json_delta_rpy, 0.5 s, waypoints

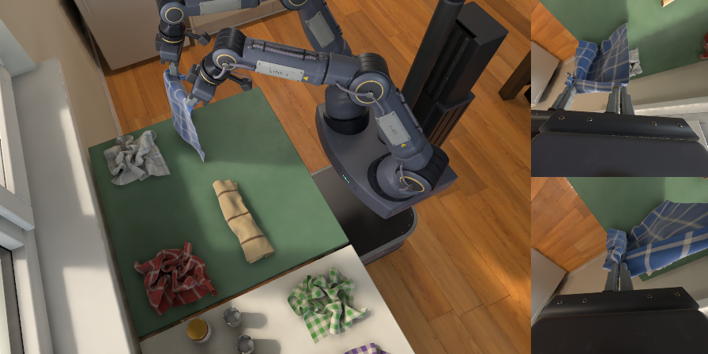R 562 -359 1051, 18 -10 -98, 50 87 1, 3. L 561 -190 1097, 45 -32 -83, 58 82 0, 3. Base. Camera 651 490 1867, -19 -44 -88, -90 44 -3

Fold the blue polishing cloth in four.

{"right": {"position": {"x": 0.5, "y": 0.3, "z": -1.0}, "rotation": {"roll": -0.1, "pitch": 0.0, "yaw": 0.0}, "grip": 0.05}, "left": {"position": {"x": -0.3, "y": 0.4, "z": -0.6}, "rotation": {"roll": 0.1, "pitch": 0.0, "yaw": 0.0}, "grip": 0.04}, "base": {"forward": 0.3, "left": 0.0, "turn_left": 0.0}}
